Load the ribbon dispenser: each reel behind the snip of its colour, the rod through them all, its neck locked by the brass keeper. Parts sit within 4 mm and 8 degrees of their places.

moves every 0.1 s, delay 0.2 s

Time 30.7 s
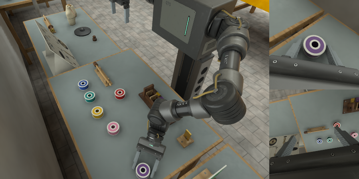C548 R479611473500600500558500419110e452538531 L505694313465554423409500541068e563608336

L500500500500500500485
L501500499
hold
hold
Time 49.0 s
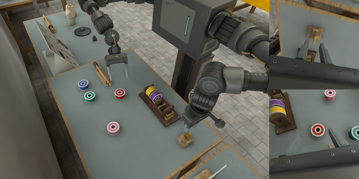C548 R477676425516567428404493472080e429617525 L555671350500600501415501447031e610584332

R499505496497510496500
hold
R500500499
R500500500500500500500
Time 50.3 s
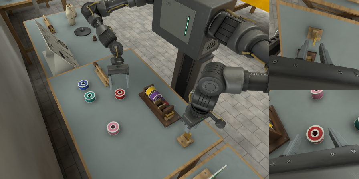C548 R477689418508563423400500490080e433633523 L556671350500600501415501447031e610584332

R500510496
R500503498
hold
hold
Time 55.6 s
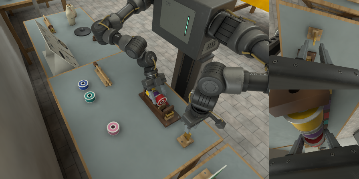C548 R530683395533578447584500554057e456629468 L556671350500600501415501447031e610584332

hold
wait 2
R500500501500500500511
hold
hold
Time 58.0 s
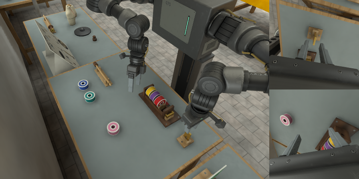C548 R490669407484593467527537589080e458579465 L556671350500600501415501447031e610584332

R435515514507479532500e500503499
R438514513507479531500e498510499
R443514511507479532500e494521499
R454513508506480530500
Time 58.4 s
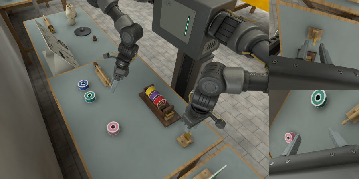C548 R461675412453581465481530594080e457579465 L556671350500600501415501447031e610584332

R467511506505481528500
R479507503504485522500
R490504501502491513500
R497502500501496506500
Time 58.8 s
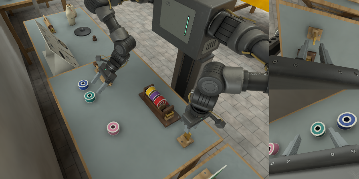C548 R442679415434560454447506585080e457588463 L555671350500600501415501447031e610584332

hold
hold
hold
hold
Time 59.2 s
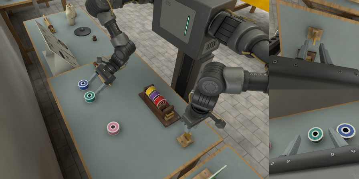C548 R441680415432555451442500581080e457589462 L556671350500600501415501447031e610584332

R499503499
R498507498e494511504
R494515496e486524509
R490522494e481532516
R488526493e481535519
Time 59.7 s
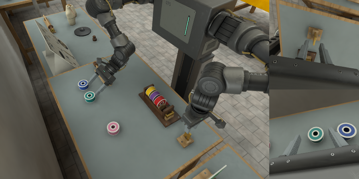C548 R441682414432555452442500582080e455594464 L556671350500600501415501447031e610584332

R489525493500500501488e485532518
R492517495e490523513
R496509498e494512508
R500505499e497506503
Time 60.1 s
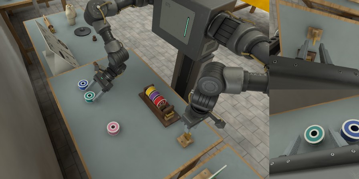C548 R436692411431555452443499582078e449607471 L555670350500600501415501447031e610583332

hold
R500499500
R500499500499500500485
hold
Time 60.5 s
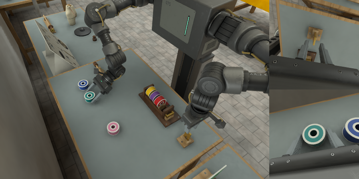C548 R435694410431554452442499582068e448608472 L556671350500600501415501447031e610584332

hold
hold
R500500501500500500494
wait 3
R500495500
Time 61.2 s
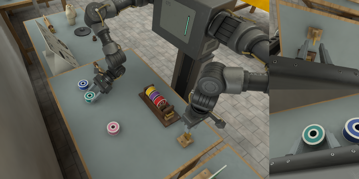C548 R435694411431554451442500582057e448608472 L556671350500600501415501447031e610584332

R500489500500500499500e496496506
R501478500e493491507
R504470499498501497500
R514471496493503489500
R527477492489506481500
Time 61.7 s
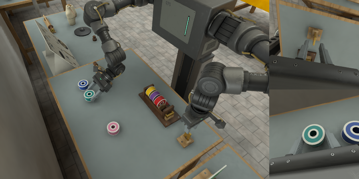C548 R436687411432555451442501582057e446604474 L555671350500600501415501447031e610584332

R542482488486509474500
R554484485485511469500e503489495
R561485483486513467500e511478485
R566485482487515466500e515478481
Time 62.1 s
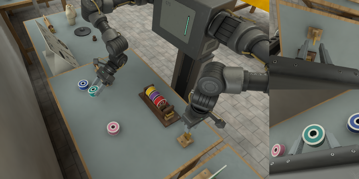C548 R449678407445566448456531584057e445600476 L556671350500600501415501447031e610584332

R567485482490516466500e514489483
R568485482492516465500e512497485
R566486483494517465500
R566488483496518465500
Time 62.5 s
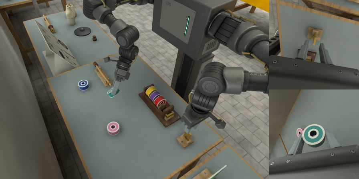C548 R477671400470578445498557582057e451594468 L556671350500600501415501447031e610584332

R567491483498519466500
R566494484500519466500
R565498484503519466500
R562499485505519467500
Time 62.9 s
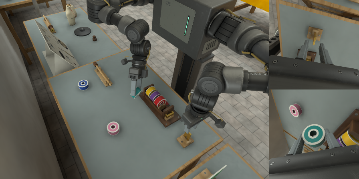C548 R506667394497585447548548573057e458599461 L556671350500600501415501447031e610584332

R550500488506517471500
R538502492507514475500
R523508495505509483500
R510514498502505492500e501515501
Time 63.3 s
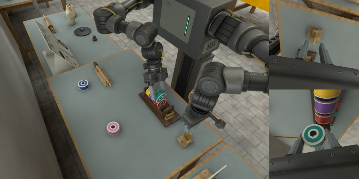C548 R530667388522585452580512559057e465610456 L556671350500600501415501447031e610584332

R503514500
R500510501
R500505501500500500500
R500502500
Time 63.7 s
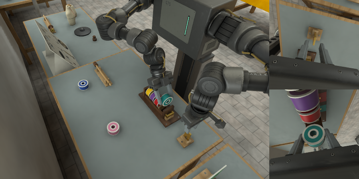C548 R535672387529583453585501553057e465615456 L556671350500600501415501447031e610584332

hold
hold
R500500501
R500501501501500500500
R500504501
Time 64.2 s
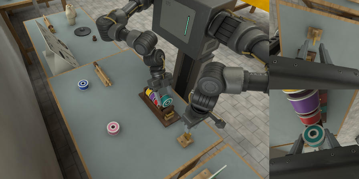C548 R535673387529583453585500553057e465615456 L556671350500600501415501447031e610584332

R500509500
R500515500
R500519500
R500520501
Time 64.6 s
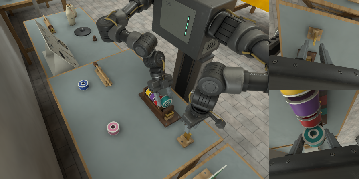C548 R535677387529584454585500553057e466618456 L556671350500600501415501447031e610584332

R500518501
R500512500
R500506500
hold
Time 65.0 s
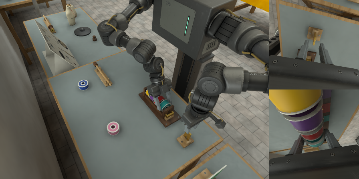C548 R535684387529584454585500553057e466624457 L556671350500600501415501447031e610584332

hold
hold
R500500500500500500511
hold
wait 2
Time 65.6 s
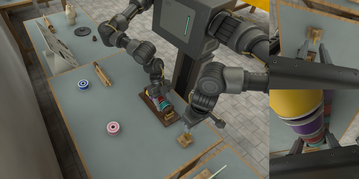C548 R535685387529584454585500553059e466624457 L556671350500600501415501447031e610584332

R499497501
R499492502
R498482504
R496470506
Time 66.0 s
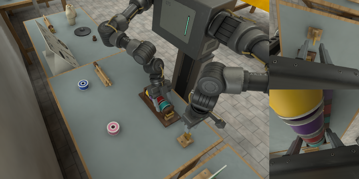C548 R534684388529584454585500553068e466623457 L556671350500600501415501447031e610584332

R490466512501500500500
R480472520502500501500
R470482529503499502478e475480520
R460489537504499502500e468483530
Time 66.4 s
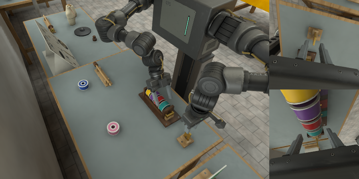C548 R531672391529584455585500553068e461614459 L556671350500600501415501447031e610584332

R454494542505500502500e464482538
R452495544505500503500e464475543
R452496544505500503500e469477543
R452498545506500503500e471486546
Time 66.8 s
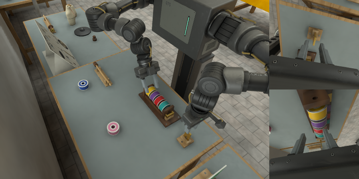C548 R514667407526588459585500553046e446606474 L556671350500600501415501447031e610584332

R452502545506500503500e474494548
R451505545505500503500e477495552
R452507544505500503500e480494552
R453509544506500503500e484487551
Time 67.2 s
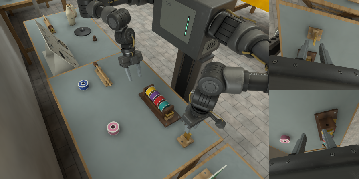C548 R493667425521591466585500553046e434601495 L556671350500600501415501447031e610584332

R453509544506500503500e487488552
R453509543505500503500e491495551
R452510544505500503500e494499550
R452510544505500503500
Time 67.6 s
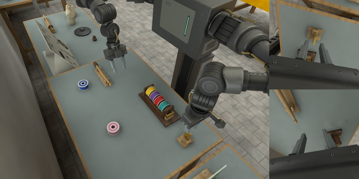C548 R472671443517595472585500553046e429598517 L556671350500600501415501447031e610584332

R453510545505500503500e501497543
R453509544505500503500e503490539
R455508541505500503500e504490533
R459507537505500503500
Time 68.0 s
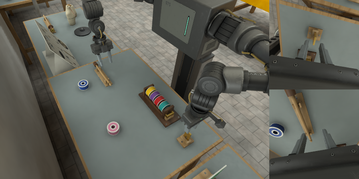C548 R451675462513597479585500553046e428596537 L555671350500600501415501447031e610584332

R469505529504500502500
R481502518
R491501509501500501500
hold
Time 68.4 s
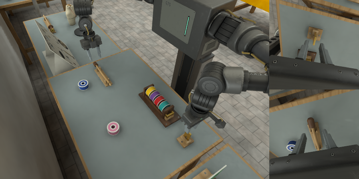C548 R435677476511598485585499553046e429595546 L556671350500600501415501447031e610584332

R500500500
R500500499
hold
R500502500
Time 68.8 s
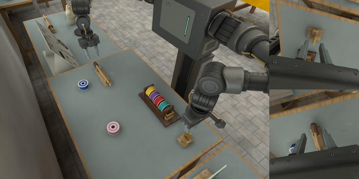C548 R434677477510598485585500553046e429595547 L556671350500600501415501447031e610584332

R500504500
R501511499500500501500
R502520497
R502527496
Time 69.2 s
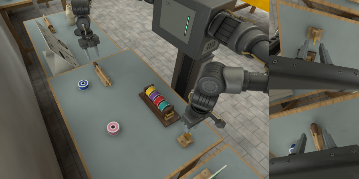C548 R434679477510598485585500553046e429597546 L556671350500600501415501447031e610584332

R502528496500501500500
R502523497500501500492
R502515499
R500507500
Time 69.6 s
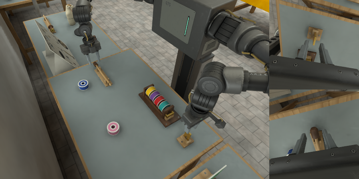C548 R435690476509599485585500553046e428603543 L555671350500600501415501447031e610584332

R500502500
hold
R500500500500500500477
hold
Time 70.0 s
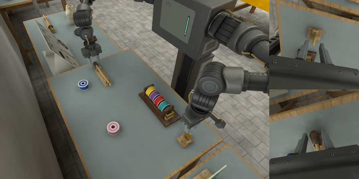C548 R435693475509599485585500553038e428605543 L556671350500600501415501447031e610584332

hold
hold
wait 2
R499495500500500500490
R500488500
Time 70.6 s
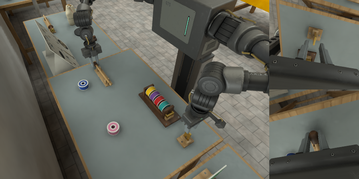C548 R435693475509599485585500553023e428605543 L556671350500600501415501447031e610584332

R502476499e500482502
R507468499500500499500
R521467497502500496500
R536472495504500494500e500475485
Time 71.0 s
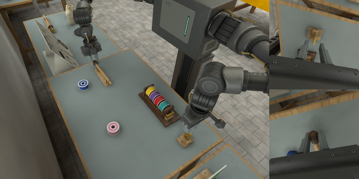C548 R435686475509598485585500553023e428599544 L555671350500600501415501447031e610584332

R549480493506500492500e499479476
R557488492507499489500e498489473
R562498491506499488500
R561508491506500489500
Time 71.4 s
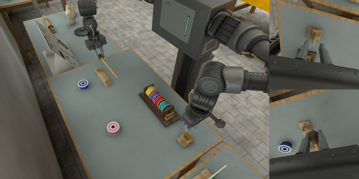C548 R452675473518598492584489552023e428591535 L556671350500600501415501447031e610584332

R558516492506500489500
R550520493505500490500
R535520492503500493500
R521516493502500497500
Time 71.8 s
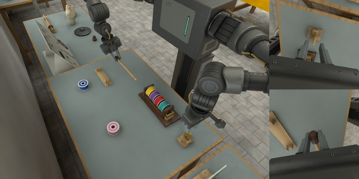C548 R477679470533594501581471551023e428598521 L556671350500600501415501447031e610584332

R510510494
R504504496
R501501498
hold
